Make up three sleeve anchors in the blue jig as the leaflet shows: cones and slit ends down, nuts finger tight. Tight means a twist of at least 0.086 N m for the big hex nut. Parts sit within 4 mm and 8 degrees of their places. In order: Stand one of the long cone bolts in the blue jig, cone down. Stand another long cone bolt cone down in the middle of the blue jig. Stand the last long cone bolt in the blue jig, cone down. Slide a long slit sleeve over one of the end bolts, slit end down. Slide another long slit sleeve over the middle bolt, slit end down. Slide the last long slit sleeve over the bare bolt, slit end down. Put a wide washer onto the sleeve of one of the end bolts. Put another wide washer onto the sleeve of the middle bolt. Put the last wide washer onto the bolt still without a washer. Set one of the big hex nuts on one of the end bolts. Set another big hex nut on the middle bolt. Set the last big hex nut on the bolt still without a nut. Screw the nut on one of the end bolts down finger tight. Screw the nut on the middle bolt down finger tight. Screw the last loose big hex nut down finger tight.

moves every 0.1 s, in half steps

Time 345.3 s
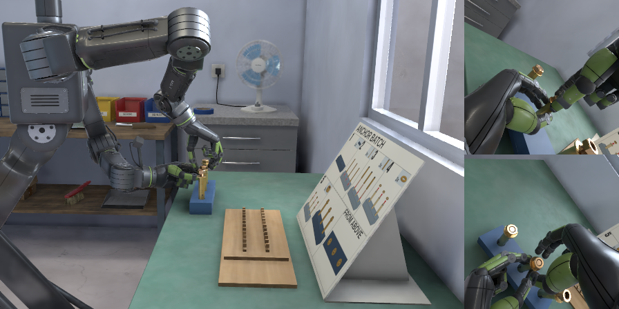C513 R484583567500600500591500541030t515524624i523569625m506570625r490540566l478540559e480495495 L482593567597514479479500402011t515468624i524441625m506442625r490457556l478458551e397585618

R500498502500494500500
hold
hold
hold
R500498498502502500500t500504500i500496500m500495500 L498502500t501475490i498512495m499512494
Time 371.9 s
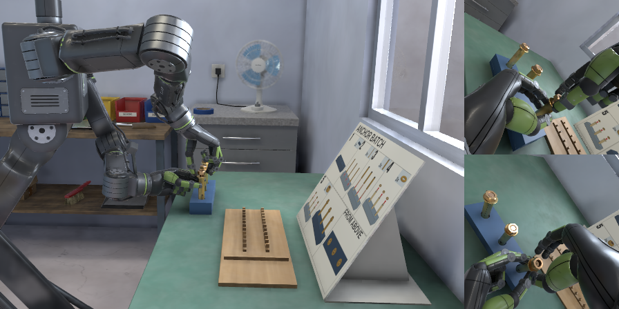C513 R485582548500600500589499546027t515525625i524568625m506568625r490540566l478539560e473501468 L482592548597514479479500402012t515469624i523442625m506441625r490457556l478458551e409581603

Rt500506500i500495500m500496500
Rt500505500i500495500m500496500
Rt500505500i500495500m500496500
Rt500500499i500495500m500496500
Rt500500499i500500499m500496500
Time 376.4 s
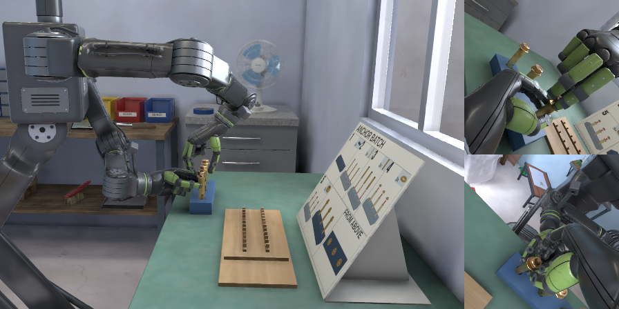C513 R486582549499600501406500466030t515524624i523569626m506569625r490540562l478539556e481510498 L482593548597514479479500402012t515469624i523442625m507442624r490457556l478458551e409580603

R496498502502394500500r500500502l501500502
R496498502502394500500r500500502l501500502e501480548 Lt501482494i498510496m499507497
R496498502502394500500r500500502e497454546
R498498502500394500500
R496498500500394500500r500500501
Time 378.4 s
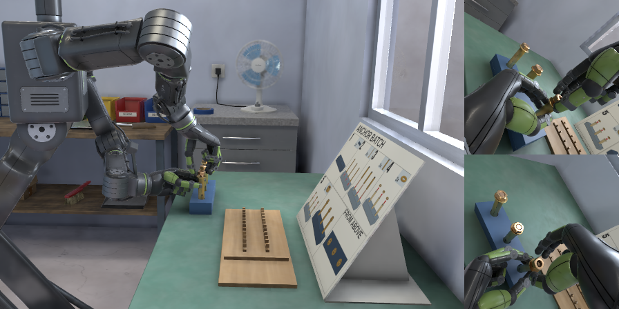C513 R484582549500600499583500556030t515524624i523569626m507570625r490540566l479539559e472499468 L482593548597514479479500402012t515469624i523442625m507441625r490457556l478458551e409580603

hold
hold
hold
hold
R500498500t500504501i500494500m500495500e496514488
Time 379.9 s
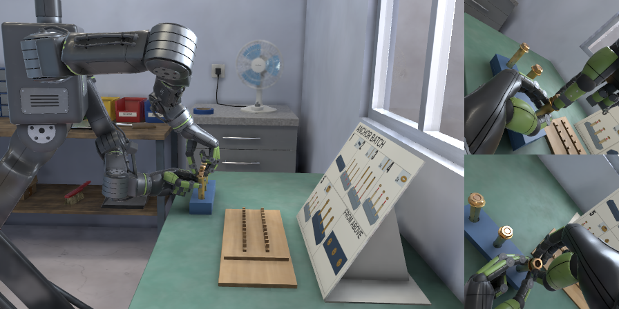C513 R485582548499600501598501521012t514531624i524560626m506557625r490540565l479539559e474504471 L482593548597514479479500402012t515468624i523442625m507441625r490457556l478458551e409581603

R494498506498604498500t503524492i498489496m499492495e537528599
R496498504496604498500r500500497l501500497
R496496504496606498500i498487495m500490495r500500497e521520595
R496496506496606500500t505521493r500500497l501501497e515484596 Le500498498
R498496506496604498500r500500497e509448594
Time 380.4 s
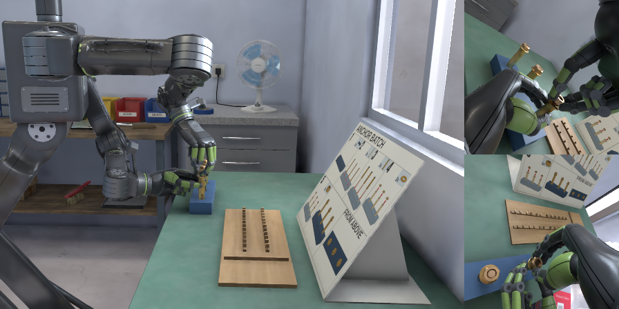C513 R485582549499600501572501431010t513532624i525559625m507556625r490540560l479539555e481508496 L482593548597514480479500402011t516468624i523441626m507441625r490457556l478458551e409580603

R498496506496604498500e501448584
R500494506498606498500r500501497l500500498
R500494506498606500500e499498532
R502496504498606500500e499498522
R502496502498604498500r499501499l500501499
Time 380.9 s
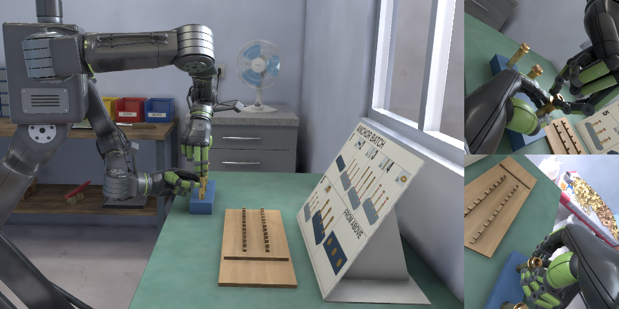C513 R485583549500600500483500402010t514533624i525559625m507556625r491541557l479540552e481503510 L483593548597514479479500402011t516467624i523441626m507441625r490457556l478458551e409581603

R500494502498604500500
R500496500498604500500
R502496500498606498500t505521492r500501499l500501499
R502496500498606498500
R500496500498606500500
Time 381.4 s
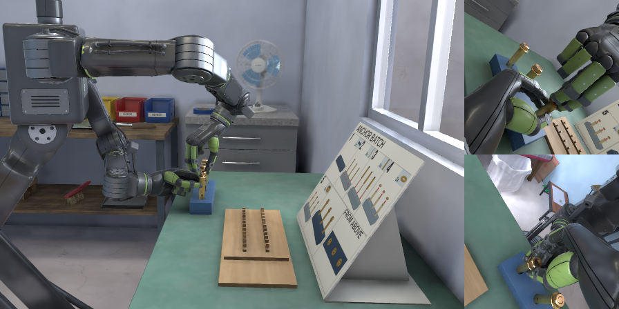C513 R486583549500600500409500459010t515533624i525560626m507556625r490542556l478542551e482509502 L483593548597514479479500402011t516468624i523441626m507441625r490457556l478458551e409581603

R500496498498606500500
R500496498498606498500
R498496498498604498500
R498496498498600500500
R498496498500566500500
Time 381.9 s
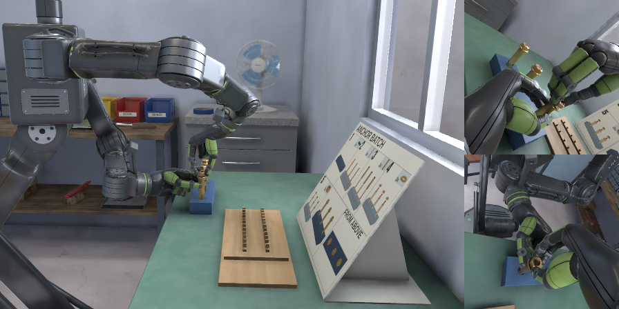C513 R486583548499600500412500548010t515533624i525560626m507556625r490542556l478542551e478510481 L482593547597514479479500402011t515468624i523441625m507441625r490457556l478458551e409581603

R498496500502528500500t505521493i496486495m498491496r500501500
hold
R498496502500500500500
Rm500494497
Rt502517495i498487496m500495498
Rt501507498i499495498m500498499
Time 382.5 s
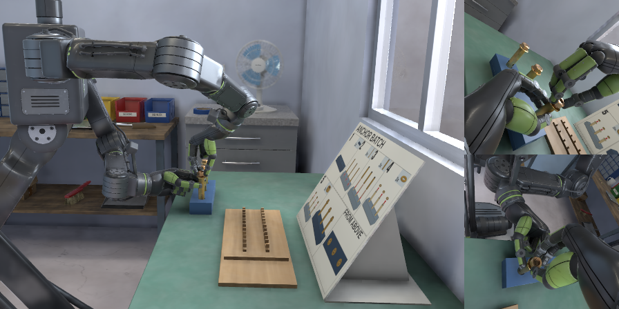C513 R486582548499600501415499553010t517532624i523561626m506554625r490543556l478542551e477510477 L482593547597514479479500402012t515468624i523442625m507441625r490457556l478458551e409581603

R498494500t500499500i500501500m500501500
Rt500497500i500503500m500503500
R498496502500496500500t500496500i500504500m500505500
R498498502502462500500t499491500i500509499m500514500r500500503l501498502
R498498504502420500500t499494500i500506499m500515500r500499504l500498505
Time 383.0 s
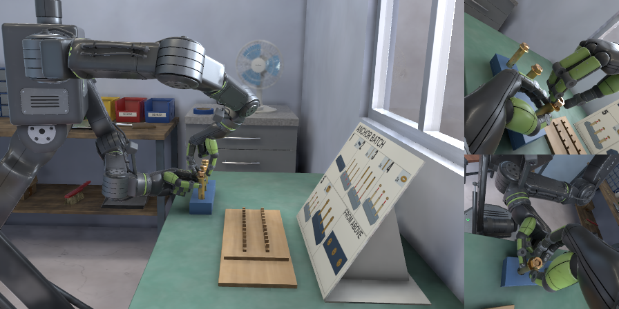C513 R486582548499600501406499535027t516525625i523569626m506565625r490543558l479540552e478510480 L482593547597514479479500402011t515468624i523442625m507441625r490457556l478458551e409581603

R498498506502400500500t499497500m500508501r500496505l500499504
R498498506502396500500r500498505l500499503
R498498502502396500500m500498500r500500504l500500502
R496498502502396500500i500499500r500501503
R496498502502396500500r500500502l501500502e504482562
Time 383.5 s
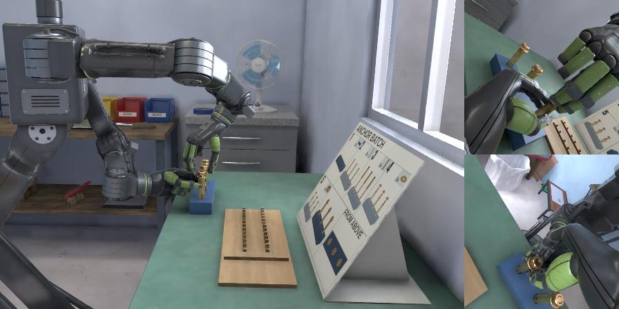C513 R486582549499600501418500443031t515524625i523569625m506569625r490541564l478539557e482510500 L482593548597514479479500402011t515468624i523441625m507441625r490457556l478458551e409581603

R496498502502396500500r500500502
R498496502502396498500l500500502
R496500502502396498500r500500501l500500502
R496498502500398500500
R496498500500398500500
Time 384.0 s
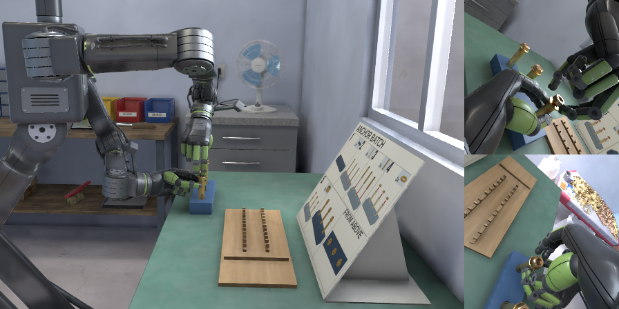C513 R485582549499600501502501400030t515524625i523569625m506569625r490540566l479539560e481505508 L482593548597514479479500402011t515468624i523441625m507441625r490457556l478458551e409580603

R496498500502398500500
R498498500502398500500e498464484
R498498500502398500500
R498498498502398500500
R498498498502398500500
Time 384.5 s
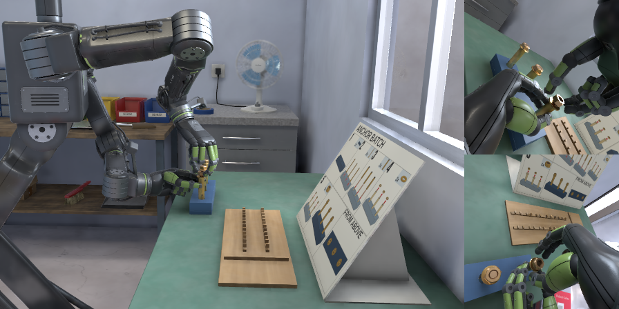C513 R485582549499600500584501445030t515524625i523569625m506569625r490540566l479539560e481496503 L482593548597514479479500402011t515468624i523441625m507441625r490457556l478458551e409580603

R498498498502398500500
R498498498502398500500e487494404
R498500500502396502500t500501500e478532375
R498500498502396502500e464554355
R500500496504402500500e452552367
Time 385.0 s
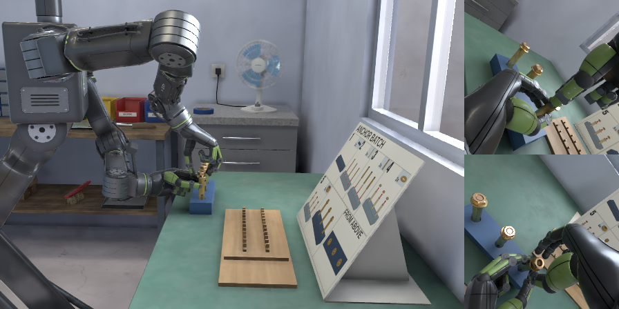C513 R484582549499600500593501538030t516524625i523569625m506569625r490540566l479539560e476499476 L482593548597514479479500402011t515468624i523441625m507441625r490457556l478458551e409580603

R502498498504436500500
R502498502502476500500
R502496504
R500498502
hold
